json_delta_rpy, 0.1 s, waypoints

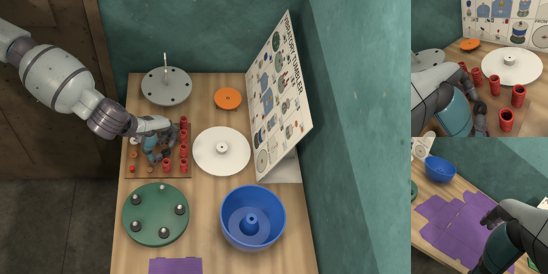R 563 -149 207, 0 -1 -100, 100 0 0, 119, tips 21 -14 152, 30 130 154, 6 130 154. L 727 409 13, 21 -26 -94, -63 -77 7, 19, tips 24 -30 133, 26 -85 135, 9 -54 93. Base. Camera 756 -258 1098, 7 55 -83, 100 -8 3

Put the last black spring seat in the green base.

{"right": {"position": {"x": 0.0, "y": -0.1, "z": 0.0}, "rotation": {"roll": 0.4, "pitch": 0.0, "yaw": 0.2}, "thumb": {"thumb_x": -0.1, "thumb_y": 0.1, "thumb_z": 0.0}, "index": {"index_x": 0.0, "index_y": -0.1, "index_z": 0.0}, "middle": {"middle_x": -0.1, "middle_y": -0.1, "middle_z": 0.0}}, "left": {"position": {"x": 0.4, "y": 0.2, "z": -0.3}, "rotation": {"roll": 0.3, "pitch": -0.5, "yaw": -0.4}, "grip": 0.10, "thumb": {"thumb_x": 0.0, "thumb_y": -3.7, "thumb_z": -0.1}, "index": {"index_x": 0.3, "index_y": 6.9, "index_z": 0.0}, "middle": {"middle_x": 0.0, "middle_y": 0.0, "middle_z": -0.7}}, "base": {"forward": 0.2, "left": -0.3, "turn_left": 0.0}}
